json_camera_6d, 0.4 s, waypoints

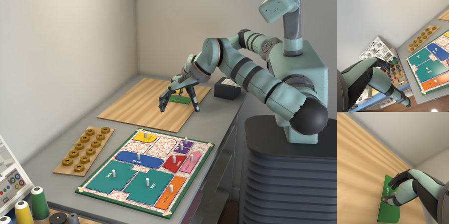R 44 -97 2035, 0 90 44, -72 -31 62, 27, tips 12 19 105, 20 59 105, 5 59 106. L 34 -11 1178, 0 90 44, 99 5 -10, 81, tips 13 10 103, 18 -89 104, 3 -90 105. Base. Camera 885, 0 -90 -44
{"right": {"position": [0.044, -0.097, 2.035], "rotation": [-0.693, 0.313, -0.649, -0.721, -0.307, 0.621], "gripper": 0.027, "thumb": [0.012, 0.019, 0.105], "index": [0.020, 0.059, 0.105], "middle": [0.005, 0.059, 0.106]}, "left": {"position": [0.034, -0.011, 1.178], "rotation": [0.116, -0.439, 0.891, 0.993, 0.050, -0.104], "gripper": 0.081, "thumb": [0.013, 0.010, 0.103], "index": [0.018, -0.089, 0.104], "middle": [0.003, -0.090, 0.105]}, "base": [0.000, 0.000, 0.000]}

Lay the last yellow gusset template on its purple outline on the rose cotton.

{"right": {"position": [0.050, -0.167, 2.183], "rotation": [-0.784, 0.269, -0.559, -0.621, -0.348, 0.703], "gripper": 0.028, "thumb": [0.012, 0.019, 0.105], "index": [0.020, 0.059, 0.105], "middle": [0.005, 0.059, 0.106]}, "left": {"position": [0.034, -0.012, 1.178], "rotation": [0.115, -0.439, 0.891, 0.993, 0.050, -0.104], "gripper": 0.081, "thumb": [0.013, 0.010, 0.103], "index": [0.018, -0.089, 0.104], "middle": [0.003, -0.090, 0.105]}, "base": [0.000, 0.000, 0.000]}
